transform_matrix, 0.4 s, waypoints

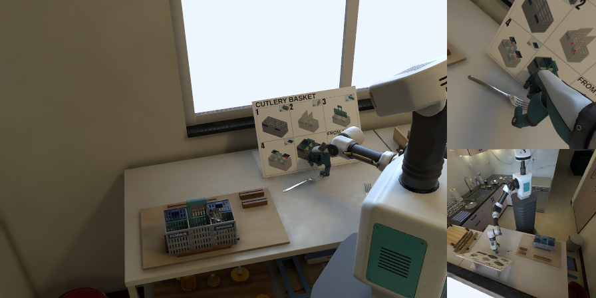R 451 -593 43, 11 17 -98, 89 -45 2, 29, tips 16 16 107, 16 77 107, 6 43 75, -10 40 66, -21 39 60. Base. Camera -132 721 1129, 51 -65 -56, -82 -57 -7
matrix: 0.442 0.890 0.109 0.451 0.875 -0.455 0.166 -0.593 0.197 0.022 -0.980 0.043; gripper: 0.029; thumb: 0.016 0.016 0.107; index: 0.016 0.077 0.107; middle: 0.006 0.043 0.075; ring: -0.010 0.040 0.066; little: -0.021 0.039 0.060
base: 0.000 0.000 0.000

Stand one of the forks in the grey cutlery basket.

matrix: 0.474 0.874 0.105 0.450 0.856 -0.485 0.177 -0.600 0.206 0.006 -0.979 0.034; middle: 0.007 0.043 0.074; little: -0.021 0.039 0.059
